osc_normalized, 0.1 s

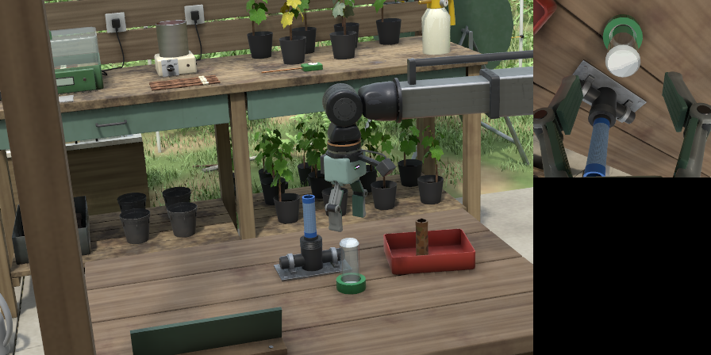R 799 70 146, 0 0 -100, 56 83 0, 72. Base. Camera 834 1680 770, 7 -95 -31, -100 -5 -7

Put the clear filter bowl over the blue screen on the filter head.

[0.000, 0.000, 0.000, 0.000, 0.000, 0.000, -0.50, 0.000, 0.000, 0.000]
